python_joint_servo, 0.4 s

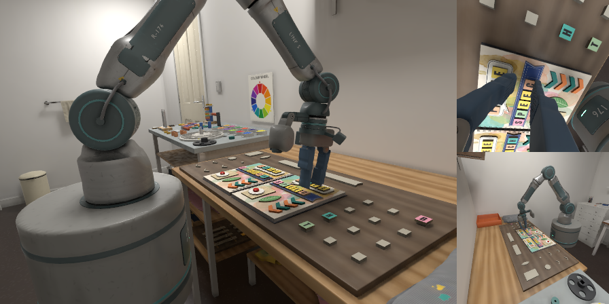R joints -2 34 111 -3 44 -104, 499 4 64, -16 -4 -99, -94 -31 17, 31. Torso joints 135. Camera 186 -606 319, 17 96 -23, 98 -19 -7
arm.servo_j([-0.027, 0.593, 1.942, -0.053, 0.768, -1.817])
arm.gripper.move(0.031)
torso.move(0.135)

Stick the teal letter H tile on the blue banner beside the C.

arm.servo_j([0.109, 0.602, 1.913, -0.114, 0.841, -1.900])
